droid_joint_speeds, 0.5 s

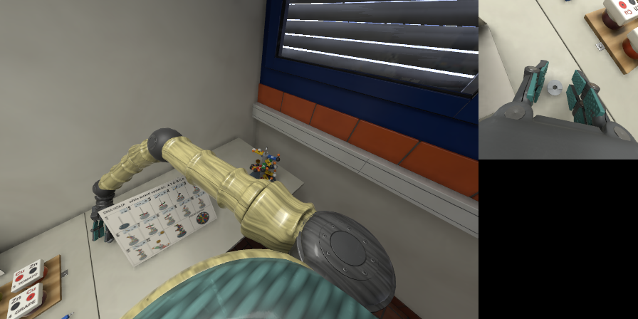R joints 91 -4 41 55 -8 -60 66, 774 216 57, -44 47 -76, 73 68 0, 46. Torso joints 787. Base. Head -42 43. Camera 112 -56 841, 54 -49 -68, -67 -74 0

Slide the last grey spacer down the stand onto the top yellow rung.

[-0.07, -0.03, -0.02, -0.07, 0.00, 0.00, -0.03, 0.59, 0.000, 0.000, 0.000, 0.000, 0.00, 0.00]
